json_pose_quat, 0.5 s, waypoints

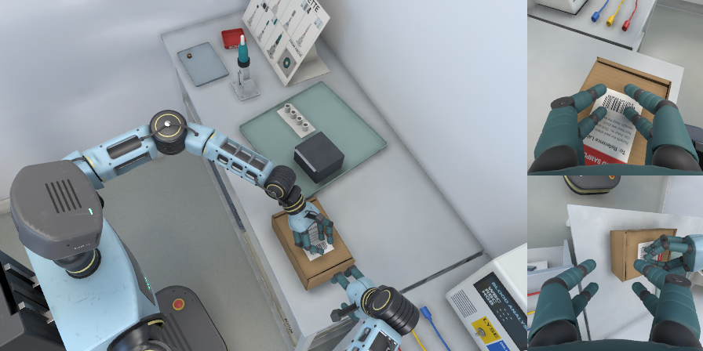R 508 -305 177, 6 47 -88, 14 87 47, 49, tips 19 -33 131, 19 32 131, -19 33 131, -19 -33 131. L 554 -158 106, 18 -65 -74, -97 -23 -3, 22, tips 19 19 131, 19 -19 131, -19 -20 131, -19 20 131. Base. Camera 191 -422 1174, 29 43 -86, 83 -56 0
{"right": {"position": [0.508, -0.305, 0.177], "rotation": [0.012, 0.074, 0.967, 0.242], "gripper": 0.049, "thumb": [0.019, -0.033, 0.131], "index": [0.019, 0.032, 0.131], "middle": [-0.019, 0.033, 0.131], "ring": [-0.019, -0.033, 0.131]}, "left": {"position": [0.554, -0.158, 0.106], "rotation": [0.213, 0.728, -0.583, 0.291], "gripper": 0.022, "thumb": [0.019, 0.019, 0.131], "index": [0.019, -0.019, 0.131], "middle": [-0.019, -0.020, 0.131], "ring": [-0.019, 0.020, 0.131]}, "base": [0.000, 0.000, 0.000]}

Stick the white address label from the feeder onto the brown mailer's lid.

{"right": {"position": [0.509, -0.305, 0.176], "gripper": 0.050, "index": [0.019, 0.033, 0.131]}, "left": {"position": [0.549, -0.186, 0.103], "rotation": [0.216, 0.728, -0.582, 0.292], "thumb": [0.019, 0.020, 0.131], "middle": [-0.019, -0.020, 0.132]}}
